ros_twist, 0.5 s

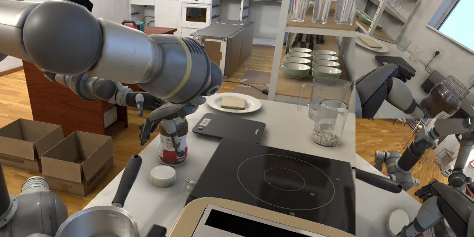R 496 -313 112, 0 0 -100, -66 76 0, 81, tips 13 -8 104, 17 86 105, 3 89 105, -11 87 102, -23 84 88. L 559 -101 106, 11 -96 -24, -99 -12 0, 81, tips 13 11 103, 18 -88 105, 3 -90 105, -11 -90 102, -24 -88 86. Camera 277 -920 477, 36 84 -42, 92 -39 2

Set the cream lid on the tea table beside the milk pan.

right_twist: {linear: {x: -0.022, y: -0.029, z: 0.067}, angular: {x: 0.00, y: 0.00, z: 0.00}}
right_gripper: {position: 0.080}
right_thumb: {thumb_x: 0.000, thumb_y: 0.000, thumb_z: 0.000}
right_index: {index_x: 0.000, index_y: 0.000, index_z: 0.000}
right_middle: {middle_x: 0.000, middle_y: -0.002, middle_z: 0.000}
right_ring: {ring_x: 0.000, ring_y: 0.000, ring_z: 0.000}
right_little: {little_x: 0.000, little_y: 0.000, little_z: 0.000}
left_twist: {linear: {x: 0.000, y: 0.000, z: 0.000}, angular: {x: 0.00, y: 0.00, z: 0.00}}
left_gripper: {position: 0.081}
left_thumb: {thumb_x: 0.000, thumb_y: 0.000, thumb_z: 0.000}
left_index: {index_x: 0.000, index_y: 0.000, index_z: 0.000}
left_middle: {middle_x: 0.000, middle_y: 0.000, middle_z: 0.000}
left_ring: {ring_x: 0.000, ring_y: 0.000, ring_z: 0.000}
left_little: {little_x: 0.000, little_y: 0.000, little_z: 0.000}
